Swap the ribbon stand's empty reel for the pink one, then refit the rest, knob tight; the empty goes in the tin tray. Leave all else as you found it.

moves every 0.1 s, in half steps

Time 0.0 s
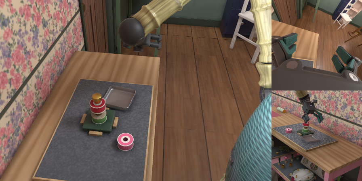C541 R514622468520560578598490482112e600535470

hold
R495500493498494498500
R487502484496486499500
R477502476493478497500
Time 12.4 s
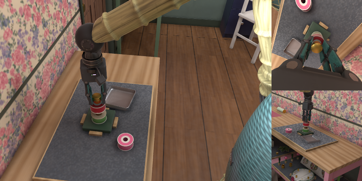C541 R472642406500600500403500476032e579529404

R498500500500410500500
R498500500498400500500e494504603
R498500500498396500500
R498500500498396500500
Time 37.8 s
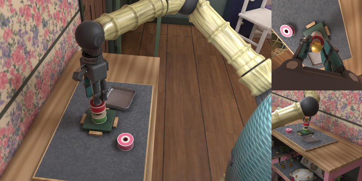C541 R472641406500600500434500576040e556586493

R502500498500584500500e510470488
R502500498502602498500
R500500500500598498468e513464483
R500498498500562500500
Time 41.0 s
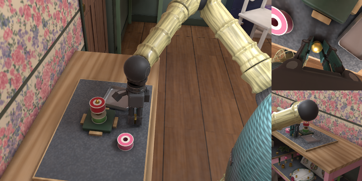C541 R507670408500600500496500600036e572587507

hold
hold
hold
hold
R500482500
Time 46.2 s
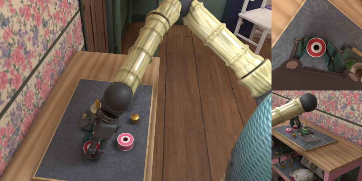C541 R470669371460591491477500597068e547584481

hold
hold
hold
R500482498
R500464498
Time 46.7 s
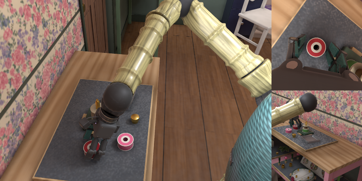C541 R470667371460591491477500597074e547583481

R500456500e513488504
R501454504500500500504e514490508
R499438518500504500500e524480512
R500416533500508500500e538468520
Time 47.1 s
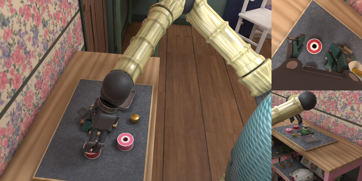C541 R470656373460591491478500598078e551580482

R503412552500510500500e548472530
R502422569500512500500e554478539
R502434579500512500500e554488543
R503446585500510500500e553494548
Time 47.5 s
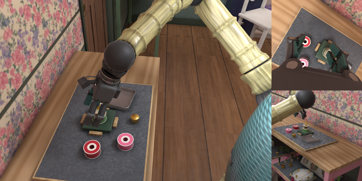C541 R471639387459591494486500599078e562575490

R504476591500510500500e549506550
R501512589502510500500e541518550
R501554565502512500500e518526535
R500582535502512498500e498528521
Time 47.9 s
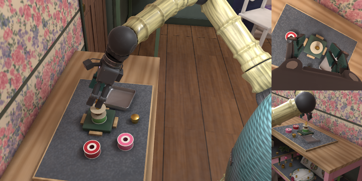C541 R472638404458591497492500600078e571578500

R500578512
R500560502500502500500
R502540498
R502528498
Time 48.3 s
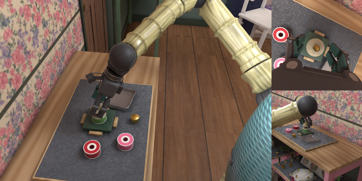C541 R472654406459591498497500600078e568582502

R502514498
R502504500
hold
R500500500500500500472
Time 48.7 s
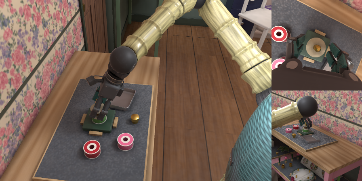C541 R472656406459591498497500600078e568583502

hold
hold
hold
hold
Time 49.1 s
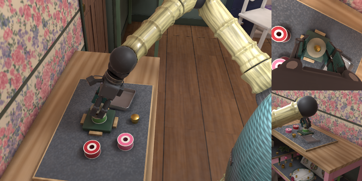C541 R472656406459591498497500600054e568583502

hold
R500480500e504498501
R498460500e508492499
R500442500e511482496
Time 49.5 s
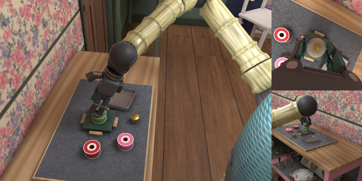C541 R472651406459591498497500600054e569582502

R500434500e513478496
R500432500e513476494
R501436504e515478495
R513460528500504500500e529490513
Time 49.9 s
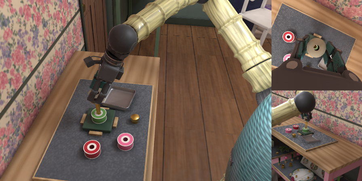C541 R472637407459591499497500600054e572577501

R528492554500510500500e545506535
R535522571500512500500e550518544
R535540571500512500500e549524546
R532548567502512500500e542528543
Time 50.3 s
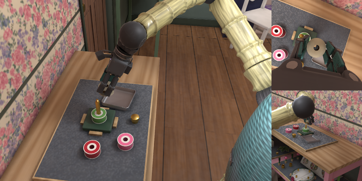C541 R479642422458591502506501600054e583580510

R534552565502514498500e542530543
R534556565500514498500e541532539
R531556562500512500500e539534536
R525550548502510500500
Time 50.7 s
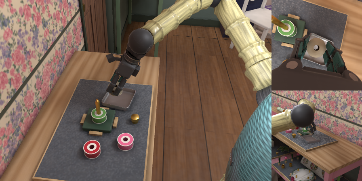C541 R486654436459591506515500599054e592588519

R518542533502508500500
R509524515
hold
hold
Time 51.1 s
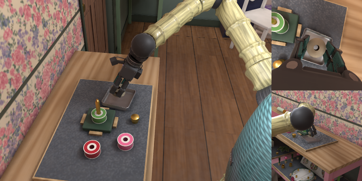C541 R488659439459591508518500598054e595590521

hold
hold
R500522498
R499544496
R499544496e487520504
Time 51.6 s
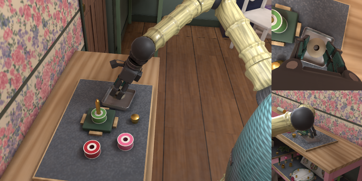C541 R488663439459591508518500598054e593591521

R500532498
R502516498
hold
hold
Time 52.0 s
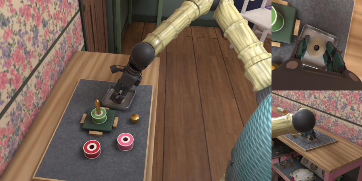C541 R488667439459591508518500598054e592593522

hold
R500502500500500500512
hold
hold
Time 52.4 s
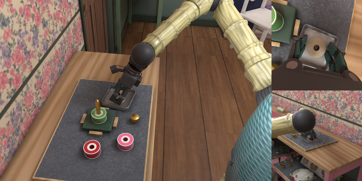C541 R488668439459591508518500598066e592593522

hold
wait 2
R500482498
R500464498
R500456500
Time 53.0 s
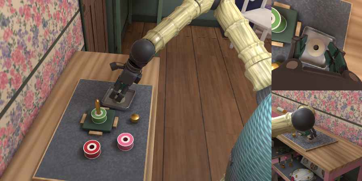C541 R488663439459591508518500598066e593592521

R501458494500500498514
R506464462500492498500e490484488
R510470427500484500500e474480478
R514482408500482500500e462476468
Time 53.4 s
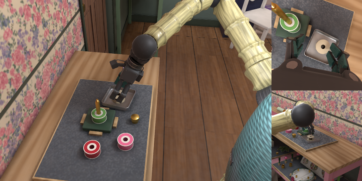C541 R489656428459591504510500599080e591588518

R518492404500482498500e455476463
R518502404500482498500e453478462
R517504402500480498500e450480460
R517506402500480498500e448482458
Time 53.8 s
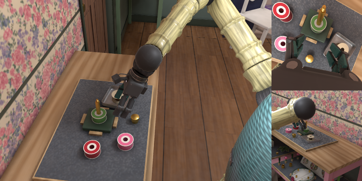C541 R493656410460592500498499600080e581582510

R517508402498480498500e447482454
R518510404498482498500e447484452
R516510406500482500500e447488450
R514508418500484500500
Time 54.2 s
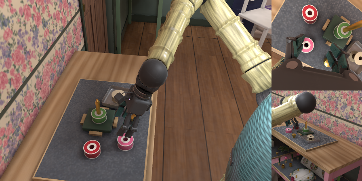C541 R496658389461592494484499599080e569578499

R512508439498488498500
R507502468498492498500
R500500490
hold
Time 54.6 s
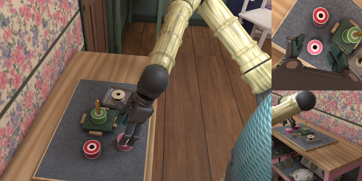C541 R498659380462592492478500598080e564577494

R500500500
R500504500500500500494
R502526502
R504546501e484520503
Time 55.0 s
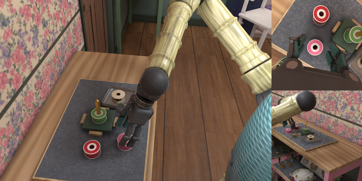C541 R498663381462592492478500598074e564577494

R504546499e482522503
R504536499e488514502
R504518499e494506501
hold
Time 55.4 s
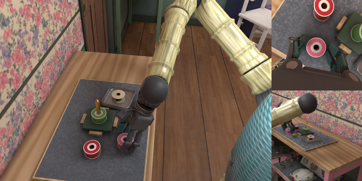C541 R499669381462592491478500598074e561581494

hold
R500500500500500500478
hold
hold
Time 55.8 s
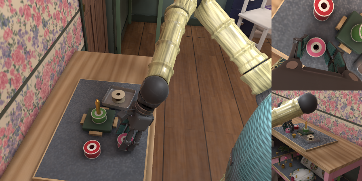C541 R499669381462592491478500598056e561581494

hold
hold
hold
R500484498
R498466500
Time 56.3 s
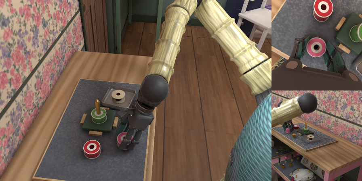C541 R499667381462592491478500598056e561580494

R486440513500504500500e526482508
R472424527500508500500e533482513
R462420537500510500500e533484515
R455422542500510502500e529486513
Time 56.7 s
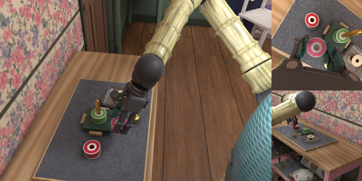C541 R494653386462592493483501598056e568577497

R449428547500510500500e524488510
R448432550500512500500e520490509
R446436550502510502500e513494506
R444444552502510502500e509496505
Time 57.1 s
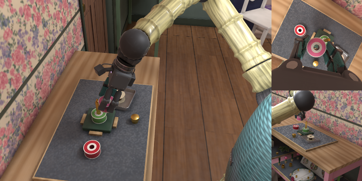C541 R482638396461592496490500600056e572575499

R443470555500510500500e503504506
R446496550500510500500e497510507
R467514530e494510503
R490518510e498506502
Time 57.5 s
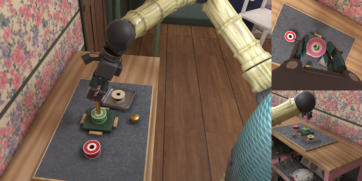C541 R472636407462592498496501600056e572577500

Re498506502
R502502498
hold
hold
hold
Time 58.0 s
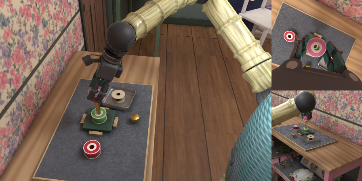C541 R472636406461592498496500600056e572577500

hold
R500512500
R500524500
R500528500
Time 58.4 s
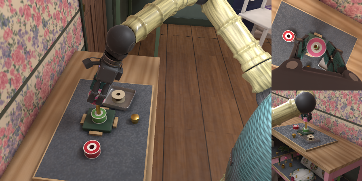C541 R472640407461592498496500600056e571578500

R502528500
R502538498
R500550500e489518504
R500554500e487522506
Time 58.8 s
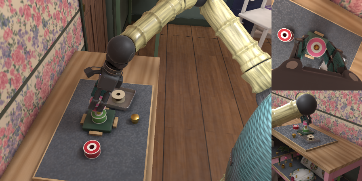C541 R472649406461592498496500600056e569580501

R500550500e489520504
R500540500e490514502
R500528500e492510501
R502512500e496504501
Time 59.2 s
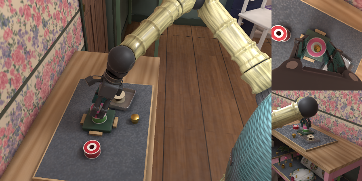C541 R472656406461592498496500600056e567584502

R502504500e500502500
Re500502498
hold
R500500500
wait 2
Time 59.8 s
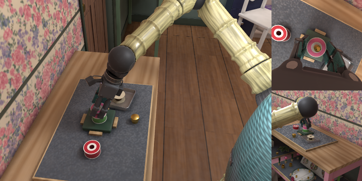C541 R472656406461592498496500600056e568584502

hold
R500500500500500500518
hold
hold
hold
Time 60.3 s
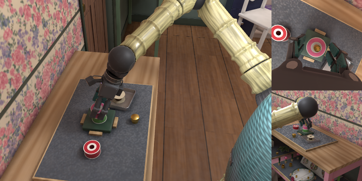C541 R472657407461592498496500600075e568584502

hold
hold
R500484498
R500468498
R500458498
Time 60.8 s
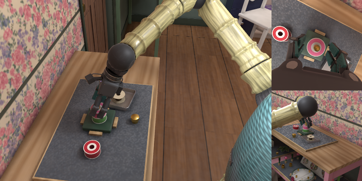C541 R472653406461592498496500600074e568582501

R501454496500500500506e507486495
R498440478500496502500e502480487
R498428454500492502500e493470473
R497444423500488502500e474470456
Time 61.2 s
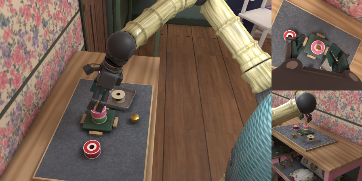C541 R472643403460592497494501600080e569578498

R497476401500488502500e457476442
R494514397500488502500e447488440
R495540403500488502500e446500445
R496564421498488502500e448514456
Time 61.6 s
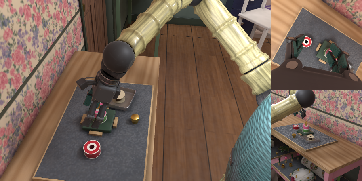C541 R471641381460591494484499599080e558574486

R498582440498488502500e452526470
R500582464498490502500e463530484
R501566482498492502500e477528496
R503538493e490518502
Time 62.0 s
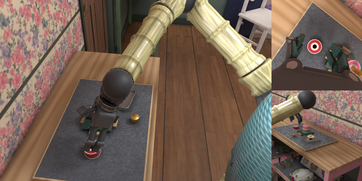C541 R470658371459591491477500597080e550580481

hold
hold
R500500500
R500504500500500500494
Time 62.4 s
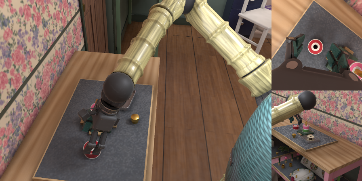C541 R471659371459591490477500597080e550581481

R500524500
R500546500
R498548502e486520500
R500534502e488518502
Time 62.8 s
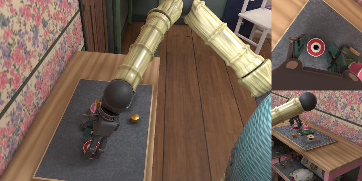C541 R470667371459591490477500597074e548583481

R502516500
hold
hold
R500498500500500500478
